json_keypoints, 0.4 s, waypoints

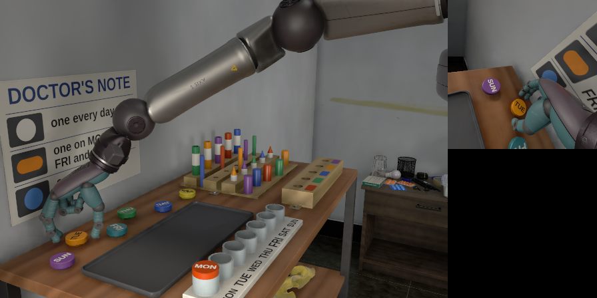R 764 104 21, 0 0 -100, 92 38 0, 52, tips 15 13 124, 24 80 125, 6 80 125, -10 40 66, -22 39 60. Base. Camera 320 747 362, 24 -94 -24, -97 -25 0
{"arm": {"points": [763.5, 103.5, 140.6, 730.5, 90.1, 20.5, 796.9, 117.8, 20.7], "thumb": [14.9, 13.4, 123.8], "index": [23.6, 80.5, 125.1], "middle": [5.7, 80.2, 124.8], "ring": [-9.7, 40.2, 65.7], "little": [-21.5, 39.2, 59.8]}, "base": [0.0, 0.0, 0.000]}

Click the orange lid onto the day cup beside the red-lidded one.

{"arm": {"points": [763.1, 104.1, 138.6, 730.4, 90.6, 18.5, 796.5, 118.2, 18.8], "thumb": [14.9, 13.0, 124.0], "index": [23.5, 81.1, 125.1], "middle": [5.7, 80.0, 124.7], "ring": [-9.8, 40.4, 65.1], "little": [-21.2, 38.9, 59.5]}, "base": [0.2, 0.4, -0.001]}
